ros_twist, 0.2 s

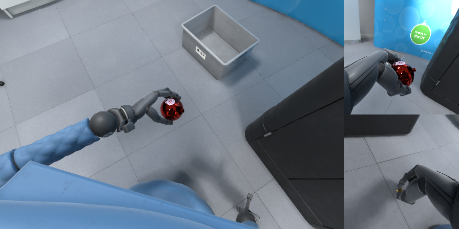R 245 -344 37, 15 23 -96, -22 -94 -26, 4, tips 17 32 124, 25 60 125, 6 44 75, -13 40 67. L 505 71 437, 11 -80 -59, -99 -2 -16, 71, tips 16 -7 123, 28 -93 125, 6 -95 125, -16 -89 121. Head 15 69. Camera 294 15 969, 35 9 -93, 26 -97 0

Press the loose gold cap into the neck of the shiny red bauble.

right_twist: {linear: {x: 0.000, y: 0.000, z: -0.009}, angular: {x: 0.00, y: 0.00, z: 0.00}}
right_gripper: {position: 0.003}
right_thumb: {thumb_x: 0.000, thumb_y: 0.000, thumb_z: 0.000}
right_index: {index_x: 0.000, index_y: 0.000, index_z: 0.000}
right_middle: {middle_x: 0.000, middle_y: 0.000, middle_z: 0.000}
right_ring: {ring_x: 0.000, ring_y: 0.000, ring_z: 0.000}
left_twist: {linear: {x: 0.000, y: 0.000, z: 0.000}, angular: {x: 0.00, y: 0.00, z: 0.00}}
left_gripper: {position: 0.056}
left_thumb: {thumb_x: 0.000, thumb_y: 0.000, thumb_z: 0.000}
left_index: {index_x: 0.000, index_y: 0.000, index_z: 0.000}
left_middle: {middle_x: 0.000, middle_y: 0.000, middle_z: 0.000}
left_ring: {ring_x: 0.000, ring_y: 0.000, ring_z: 0.000}
head: {pan: 0.00, tilt: 0.00}
